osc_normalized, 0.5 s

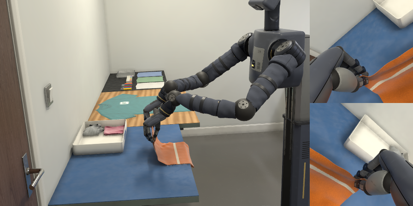R 655 -111 123, 3 0 -100, 99 -13 3, 0, tips 15 39 125, 22 50 126, 4 49 126, -12 47 122, -28 49 109. L 684 122 133, 4 -1 -100, -99 12 -4, 0, tips 15 -40 125, 21 -52 126, 3 -49 126, -13 -47 121, -28 -49 110. Base. Camera 888 1752 748, -13 -96 -26, -99 15 -6

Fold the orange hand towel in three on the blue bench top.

[-0.125, 0.019, -0.002, -0.011, -0.060, 0.000, 1.00, 0.000, 0.000, 0.000, 0.000, 0.000, 0.000, 0.000, 0.000, 0.000, 0.000, 0.000, 0.000, 0.000, 0.000, 0.000, -0.126, 0.012, -0.001, -0.003, -0.058, 0.001, 0.99, 0.000, 0.000, 0.000, 0.000, 0.000, 0.000, 0.000, 0.000, 0.000, 0.000, 0.000, 0.000, 0.000, 0.000, 0.000, 0.000, 0.000, 0.000]
